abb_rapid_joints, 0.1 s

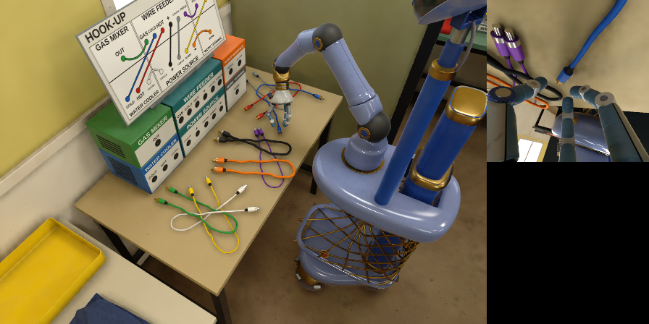R joints 17 41 -5 100 21 68 109, 433 -67 846, -30 42 -85, -81 -58 -1, 29, tips 0 -43 146, 10 6 147, -11 6 147. Torso joints 500. Base. Camera -34 956 1911, 36 -53 -76, -85 -52 -4
MoveAbsJ [17.4,41.2,-5.2,100.1,21.4,67.7,108.9], vmax, fine, tool0;
g_MoveTo 28.8;
Set_thumb [0.0,-43.1,146.4];
Set_index [10.3,6.3,146.9];
Set_middle [-10.5,5.9,147.0];
Set_torso [500.2];
Set_base [0.0,0.0,0.0];

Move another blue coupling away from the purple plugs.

MoveAbsJ [17.5,44.4,-5.0,99.1,21.6,65.7,107.7], vmax, fine, tool0;
g_MoveTo 29.2;
Set_thumb [0.0,-43.7,146.8];
Set_index [10.4,6.3,147.0];
Set_middle [-11.2,5.8,146.8];
Set_base [0.1,-0.1,0.0];
